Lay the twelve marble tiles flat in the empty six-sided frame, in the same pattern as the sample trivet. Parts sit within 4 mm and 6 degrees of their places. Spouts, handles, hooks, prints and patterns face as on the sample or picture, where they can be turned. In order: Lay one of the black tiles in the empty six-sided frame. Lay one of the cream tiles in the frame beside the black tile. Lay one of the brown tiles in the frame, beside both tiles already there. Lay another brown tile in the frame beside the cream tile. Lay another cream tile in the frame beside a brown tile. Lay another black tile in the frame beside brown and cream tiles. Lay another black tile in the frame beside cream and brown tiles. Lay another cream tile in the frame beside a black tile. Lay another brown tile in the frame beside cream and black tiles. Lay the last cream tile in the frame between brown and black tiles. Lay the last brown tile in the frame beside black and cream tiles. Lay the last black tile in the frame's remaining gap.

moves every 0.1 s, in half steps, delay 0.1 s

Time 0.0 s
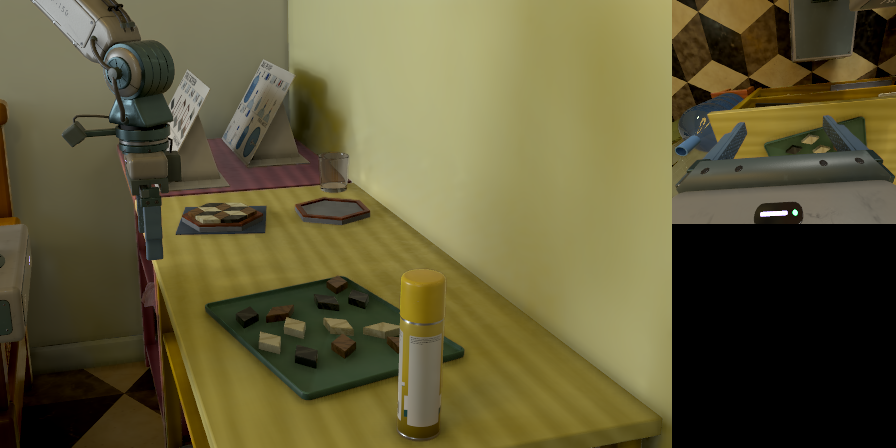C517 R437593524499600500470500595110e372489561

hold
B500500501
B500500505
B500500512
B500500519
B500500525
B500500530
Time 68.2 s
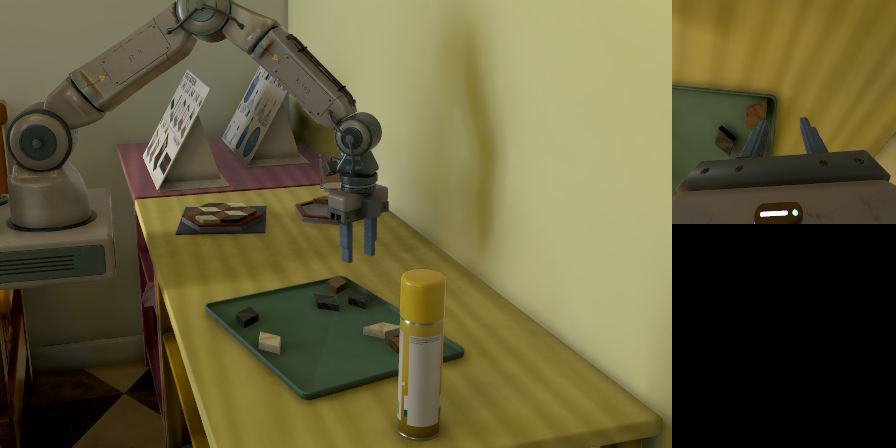C517 R509635619500600500573500568045e442524643

R501514414500488500500
R501518433500490500500
R499520453500492500500
R499518473500494500500
R500514488
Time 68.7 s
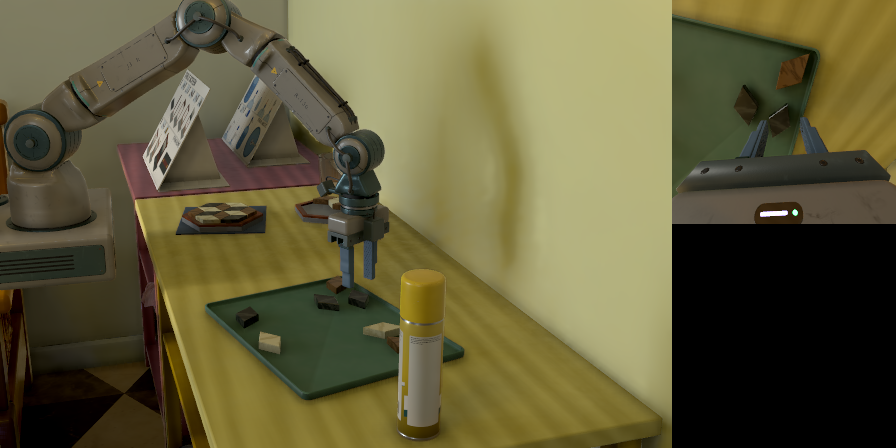C517 R509640603500600501567500574045e445528633

R501508496
hold
hold
hold
R500506502498498500500
R500510502498496500500
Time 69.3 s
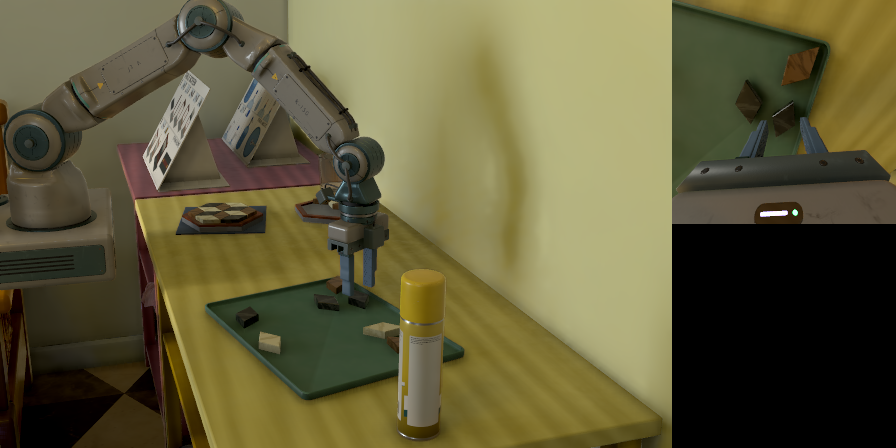C517 R509642603500600500566500575045e445529632

R498514502
R498514500500498500500
R500512500
hold
R500502500
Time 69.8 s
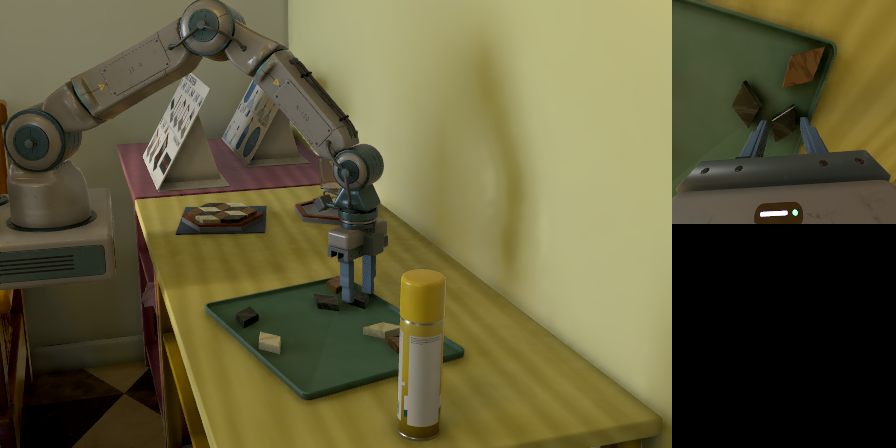C517 R509644603500600500565500576045e446531632

R500500500500500500460
R500500500500500500460
R500500500500500500467
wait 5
R500488500
R499474504
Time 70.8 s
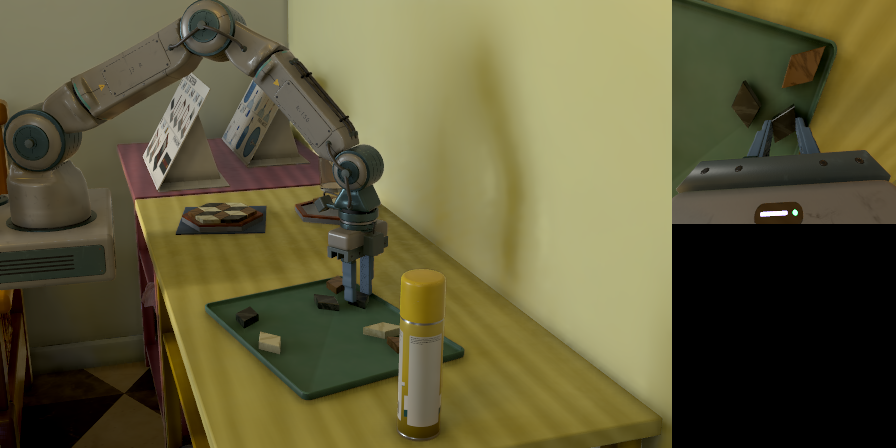C517 R509643603500600500565500576032e446530632

R499462526500498500500
R496460552500496500500
R495466578500494500500e482472551
R493474597500492500500
R495486607500490500500
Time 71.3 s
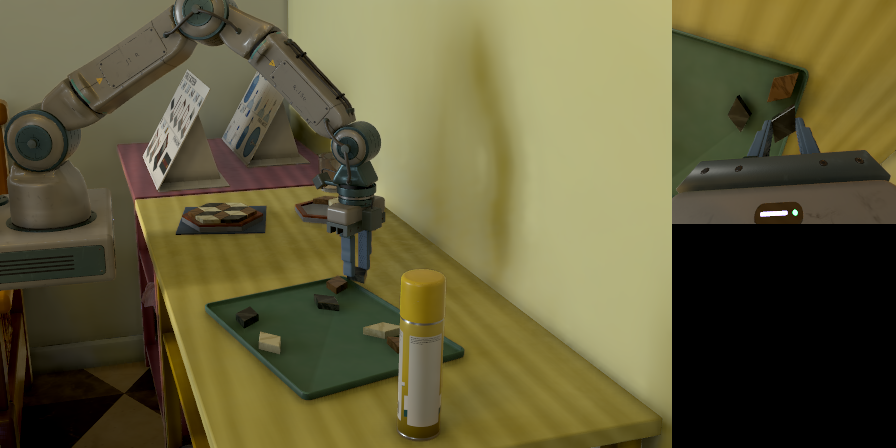C517 R508635618501600500562500579032e441523642

R494492611500490502500
R492496611502490502500
R492498611502490500500
R493500609500490500500
R495500609500490500500
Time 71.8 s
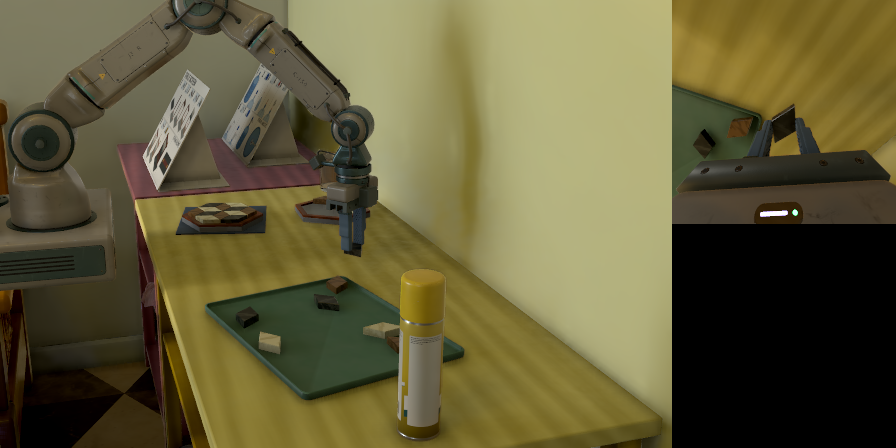C517 R507634647500600500554500584032e438521656

R495500609500490500500
R493498609502490500500
R493498609502490500500
R493500609500490500500
R493500609500490500500
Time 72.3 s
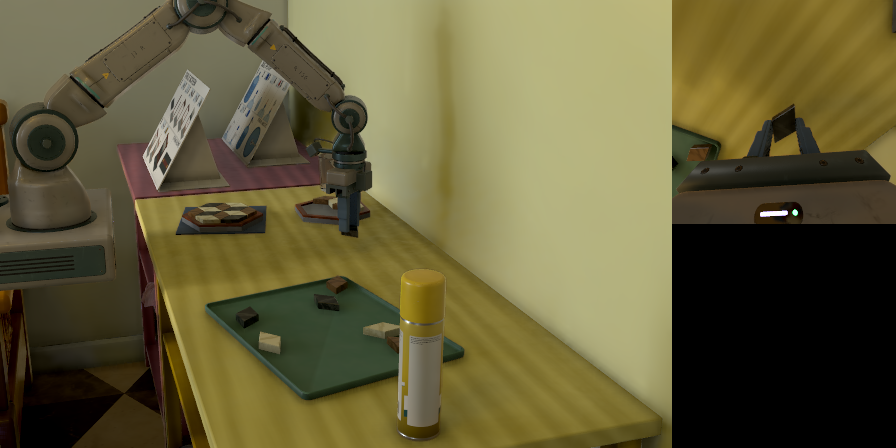C517 R505634675500600500546500589032e434522670

R492500611500492500500
R495498609500492498500
R495500609500490498500
R493500609502490500500
R493500609502490500500
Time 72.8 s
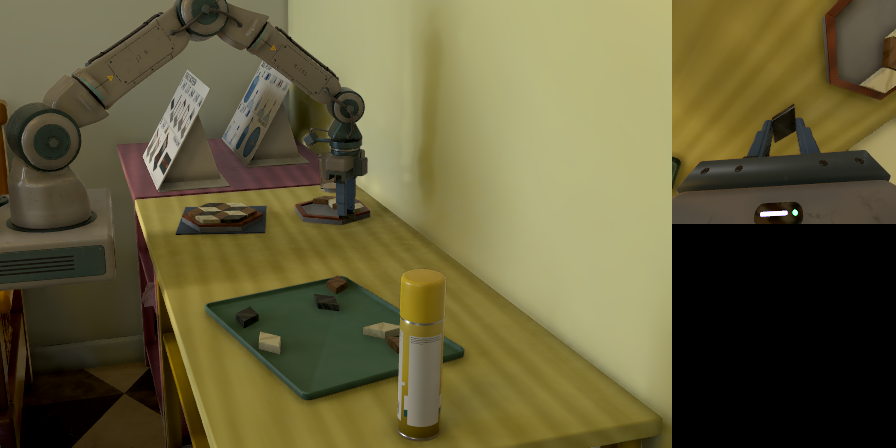C517 R503634707500600500538500592032e432528683

R493502609500490500500
R493504607500490500500
R495506597500490500500
R495508585502490500500
R497510567502492500500
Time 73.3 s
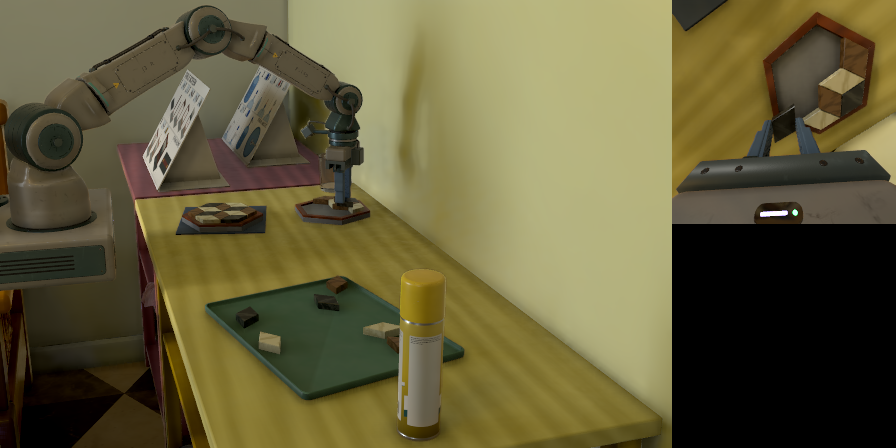C517 R502635730500600500530500595032e431539694

R496514550500494500500
R498514530500496498500
R499512514
R499506504502498500500
hold
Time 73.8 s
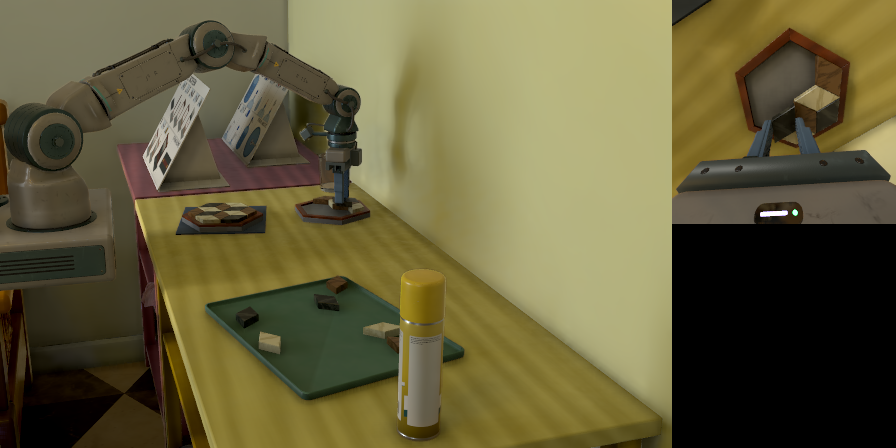C517 R502638738500600501526500596032e432544697

R500498500500500500500
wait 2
R500500498
R500504498
R498506498498500500500
R498508500
R500508500
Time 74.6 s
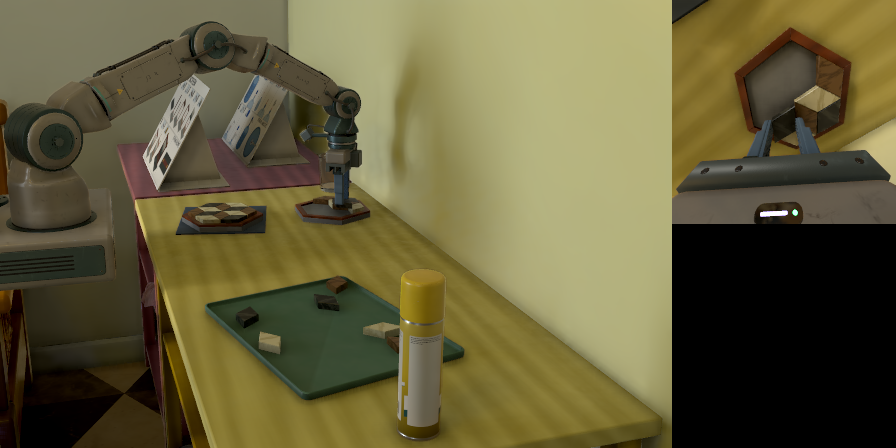C517 R502639738500600499527500596032e432545697

R502510500
R502510500
R500508502
R500504500500500500510
R500502500500500500506
